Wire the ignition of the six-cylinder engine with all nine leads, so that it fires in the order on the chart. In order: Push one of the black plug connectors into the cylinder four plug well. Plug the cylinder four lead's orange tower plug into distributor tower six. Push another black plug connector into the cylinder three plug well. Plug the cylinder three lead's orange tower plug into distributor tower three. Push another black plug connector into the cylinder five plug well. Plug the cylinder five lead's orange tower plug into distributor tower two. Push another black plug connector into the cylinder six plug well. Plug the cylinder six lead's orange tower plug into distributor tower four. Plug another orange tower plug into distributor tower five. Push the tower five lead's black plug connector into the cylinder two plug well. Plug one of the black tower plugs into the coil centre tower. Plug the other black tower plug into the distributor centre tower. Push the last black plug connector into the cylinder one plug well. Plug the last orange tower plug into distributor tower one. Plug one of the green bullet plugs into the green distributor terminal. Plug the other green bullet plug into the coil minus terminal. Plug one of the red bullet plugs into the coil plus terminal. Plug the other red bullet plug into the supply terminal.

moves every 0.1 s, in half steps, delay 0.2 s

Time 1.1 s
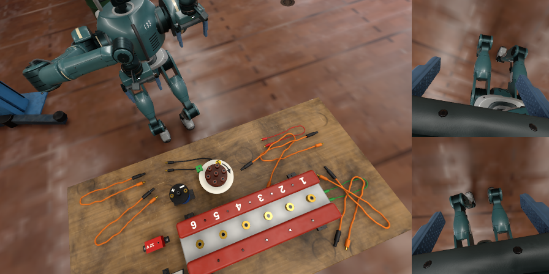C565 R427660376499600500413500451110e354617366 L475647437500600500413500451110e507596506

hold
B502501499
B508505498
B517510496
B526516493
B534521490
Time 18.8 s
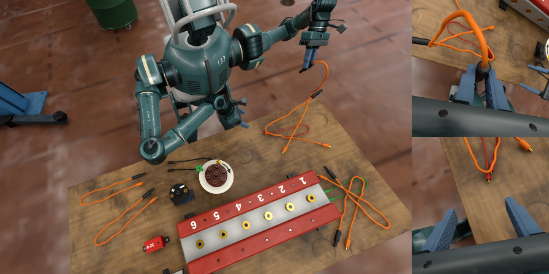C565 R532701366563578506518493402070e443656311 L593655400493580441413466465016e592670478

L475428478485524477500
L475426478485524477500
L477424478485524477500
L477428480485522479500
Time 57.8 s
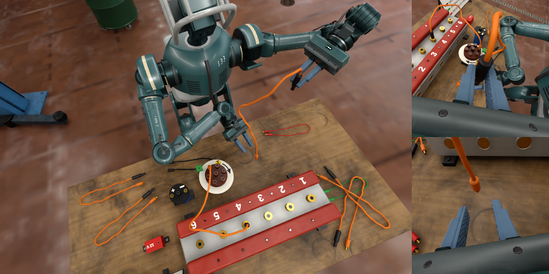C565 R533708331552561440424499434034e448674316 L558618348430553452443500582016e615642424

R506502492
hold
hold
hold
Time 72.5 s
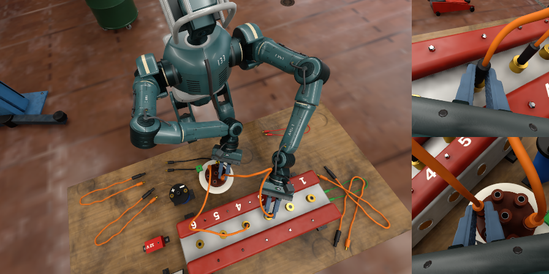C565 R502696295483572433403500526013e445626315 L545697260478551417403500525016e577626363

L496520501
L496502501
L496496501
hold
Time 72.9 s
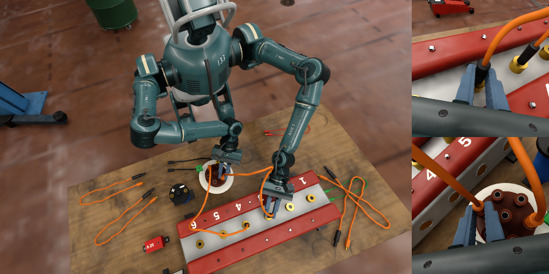C565 R502696295483572433403501526013e446626315 L545697260478550416403500526016e578627363

hold
hold
hold
hold
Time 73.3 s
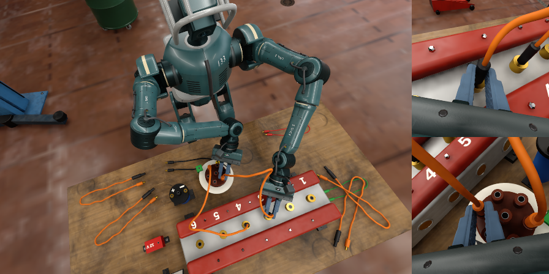C565 R502696295482572433403500526013e446626315 L545697259478552418403500526016e576625363

L496502501
R500506500500500500510 L498506501502500501510
hold
hold
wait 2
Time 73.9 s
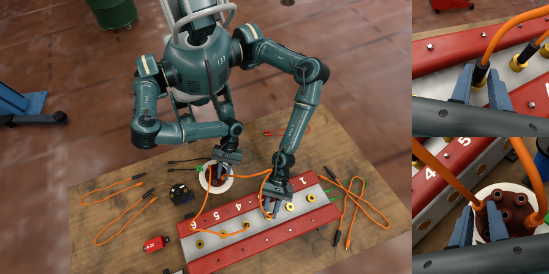C565 R502697295482572433403500526024e446626315 L544698259478553418403499526026e576626363

R501496504 L501496504
R503492510 L503492510
R504482520 L505482517
R507472529 L508472527
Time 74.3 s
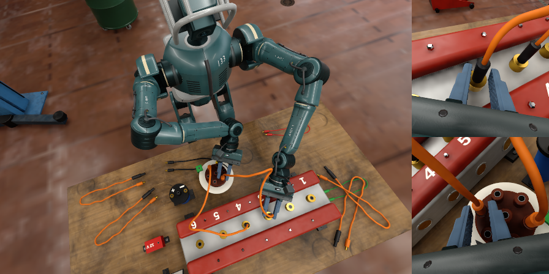C565 R502697296482572433403500526023e446626315 L544697260477553418403499526026e576625363

R510460539 L511458536
R510456547502500499506 L513448542
R502458554505502496500 L514438548
R488468558508504493500e493466512 L513434550
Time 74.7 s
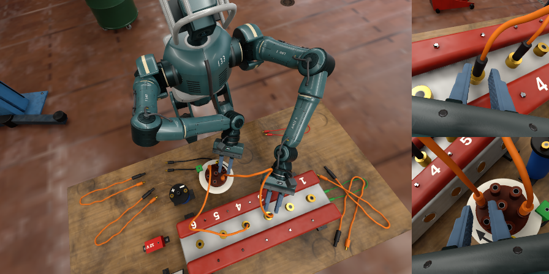C565 R504691301482572433403500526023e448623316 L546691265477553418403499526026e579619368

R465486557513508488500e472462511 L513432550e518446559
R448502555518512484500e448478499 L513432548500500500510e521456563
R436512551521514481500e426502489 L500444548502502499500e517464557
R434518545525514478500e412514487 L482458551501506498500e508466548
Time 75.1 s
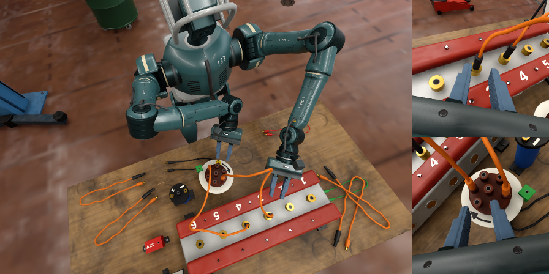C565 R501684313484577438404504529029e445616319 L549677276478553418403499526026e582606379

R441516534527514477500 L457476553503508497500e496468535
R452514521525514480500 L437488555505510496500e484468522
R459510504525514480500 L420496560505514496500e474468516
R459508489525514478500 L410498563505514494500e468468512
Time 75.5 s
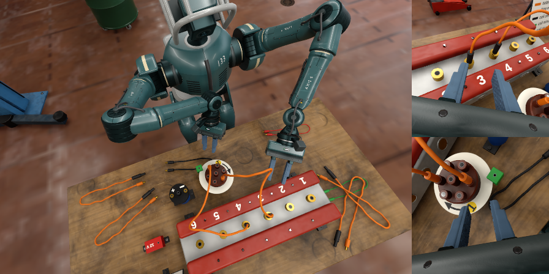C565 R488687323492588454409513540029e428618317 L545668287476554420404500529036e584599390

R449506478525514478500 L408500563507514494500
R438508468525514480500 L408502561507514494500
R425510466523512480500 L410504561507514496500
R415514467520512482500 L412504562507514496500
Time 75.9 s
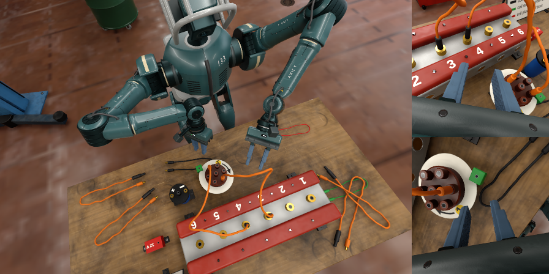C565 R479689322503596471416518552029e405625318 L527667300470558424408502538036e578592393

R405516474518512484500 L415510559505516496500
R399520484519510486500 L419524556505516494500
R398522495517510487500 L430544551507514494500
R400524507517510487500 L439562546507514496500e479526446
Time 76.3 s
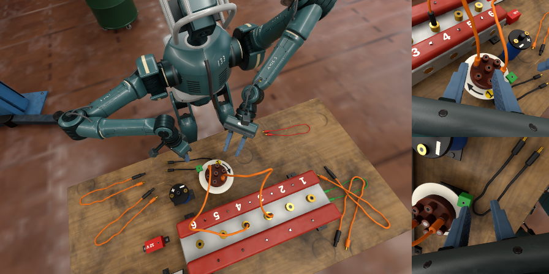C565 R461692316515598486424521562029e378637331 L508668313464563431412504548036e569587393

R401526519517510487500 L446582537505514496500e490548426
R407530530517510487500 L455594532505514496500
R414530541518512484500 L466590525505514496500
R423526548520512483500e474544614 L474576518505512496500
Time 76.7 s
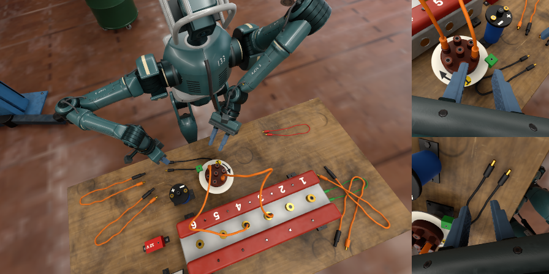C565 R440697318525597497431520570029e360648355 L495681323460567437418505557036e565592381

R435524549523512480500e484536601 L485554511503508497500
R445524540523512480500e493526581 L491532505501504498500
R446522516525514480500 L496514501
R447518491525514478500
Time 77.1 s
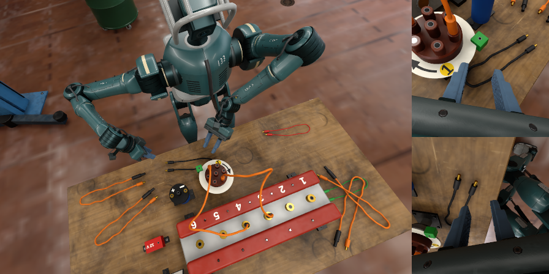C565 R424702327539592508441518578029e354657379 L489697327457570443423505564036e564605368

R445518464525514478500
R446516445525512480500
R451516433525512480500
R458516429525514478500
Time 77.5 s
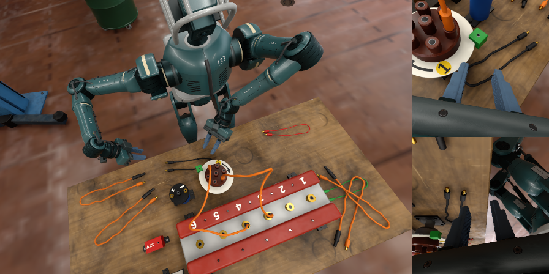C565 R412706326555582519452512587029e353658385 L488699327457570443423505564036e563606367

R466522435521512481500
R476530449515510487500
R486540469508506493500
R493546485503504497500
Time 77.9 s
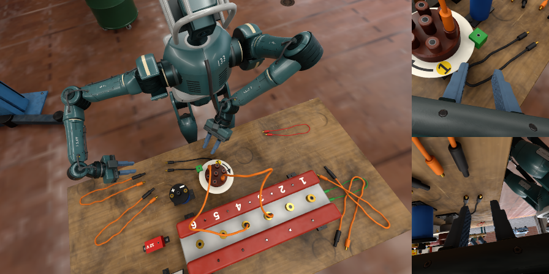C565 R403710312568568527461503592029e355654369 L488699327457570443423505564036e563606367

R498538494
R499524498
R500510500
hold
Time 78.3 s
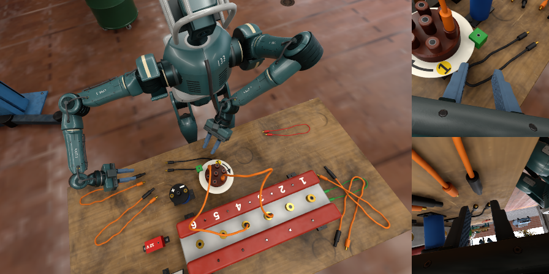C565 R401719308572564527464500593029e358652361 L488699327457570443423505564036e563606367

hold
hold
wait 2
L502500499
hold
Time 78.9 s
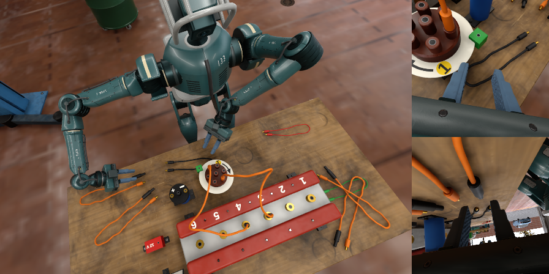C565 R401720308571564527464500593029e358652360 L488699327457570443423505564036e563606367

hold
hold
R500510500501500498500
R500518500503502495500
R502526499
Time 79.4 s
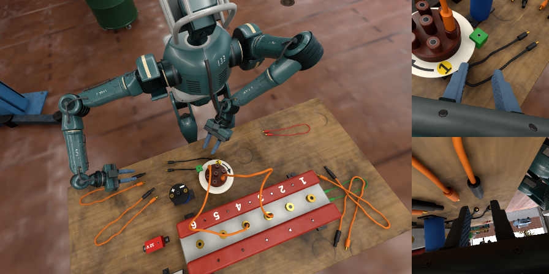C565 R401720308571564527464500593029e358652360 L488699327457570443423505564036e563606367

R502528501501500498500
R501524502
R500516500
R500508500
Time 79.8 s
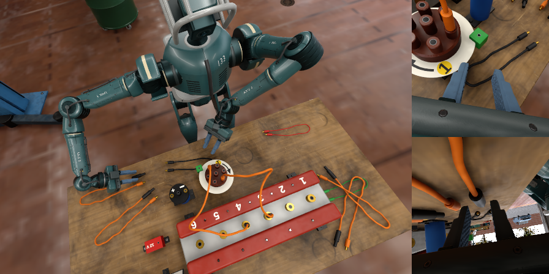C565 R401725308573562528465500594029e359652357 L488699327457570443423505564036e563606367

hold
hold
R500500500500500500470
hold
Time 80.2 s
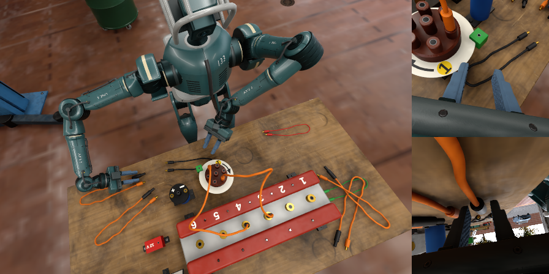C565 R401727308573562528465500594029e360652355 L488699327457570443423505564036e563606367

hold
hold
hold
hold
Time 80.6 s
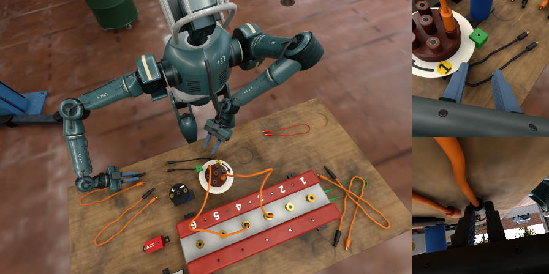C565 R401727308573562528465500594015e360652355 L488699327457570443423505564036e563606367

R500490500 L498500509
R500478500 L494498521
R500458500 L486498542e487494500
R500442500502502499500 L479498561500500500534e478494496
R502440499509508502500 L477498568e475496493
R506446500513514502500 L477498563e472500492
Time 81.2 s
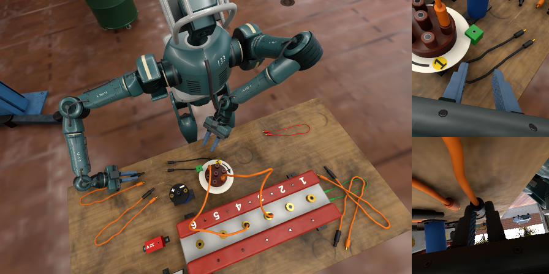C565 R401723308573562528465500594015e359652358 L487699332457570443423505564036e562606367

R513454500520518504500e493496519 L484498543e479500492
R515460500525522505500 L490500524e486500496
R516462499526524505500 L497500509
R516462497525526505500
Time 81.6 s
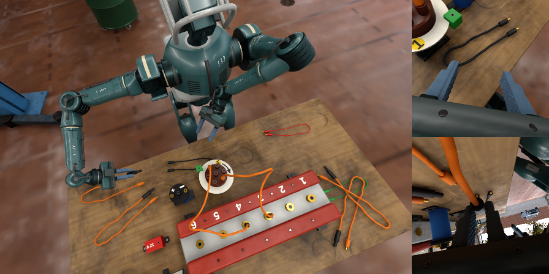C565 R402711308575561526474490596015e357652364 L482698345457570443423505564066e557605365

R516462499527528506500 L498500501
R516462499527528506500
R516462499526526505500
R516462499526526505500
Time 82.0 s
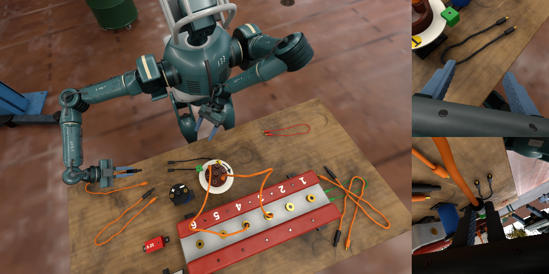C565 R406703307577560524493471595015e356652367 L482698346457570443423505564070e556605365

R516462499527526506500
R516462499527526506500
R516462499527526506500
R516462497526526505500
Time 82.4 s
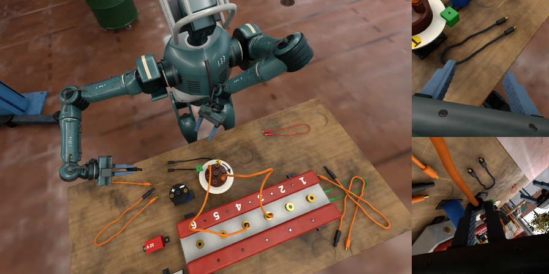C565 R409695307579559520513453587015e355652370 L482698346457570443423505564070e556605365

R516462497526526505500
R516462499527526506500
R516464499527526506500
R515464500526526505500
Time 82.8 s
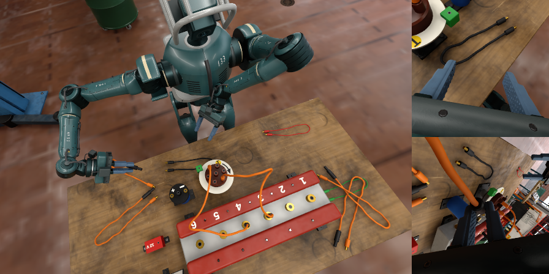C565 R413686307580558516531438572015e355652371 L482698346457570443424505564070e556605365

R515464500526526505500
R516462499527526506500
R516462497527526506500
R516462497527526506500
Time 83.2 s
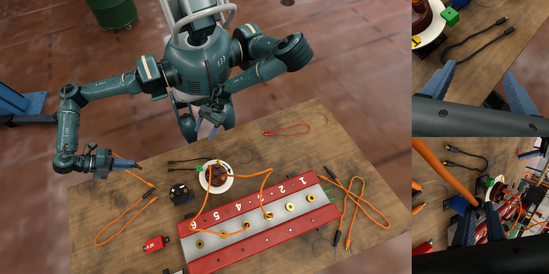C565 R416679306580559512546427551015e354651372 L482698346457570443424505564070e556605365

R516464499527526506500
R515464500526526505500
R515462500526528505500
R516462499527528506500
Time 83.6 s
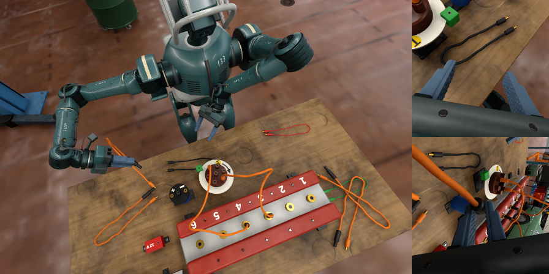C565 R420670306579561509557422526015e355651371 L482698346457570443423505564070e556605365

R516462499527526506500
R516464499526526505500
R515464500526526505500
R514464498527526506500
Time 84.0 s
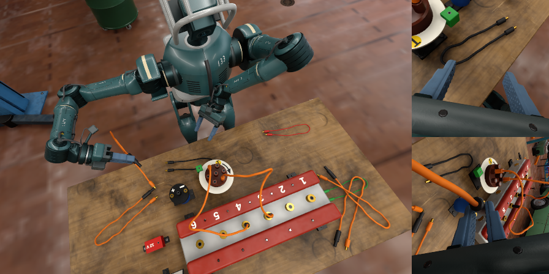C565 R423662306578563505563422499015e355650370 L482698346457570443423505564070e556605365

R514464498527524506500
R515464500526526505500
R515464500526526505500
R515464500527526506500
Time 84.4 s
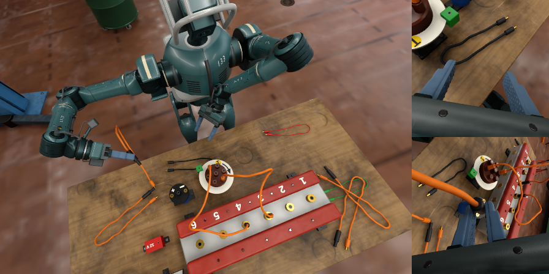C565 R426655305576565503563428472015e356649366 L482698346457570443423505564070e556605365

R516462499527526506500
R515462502527526506500
R515462500527526506500
R515464500529528506500
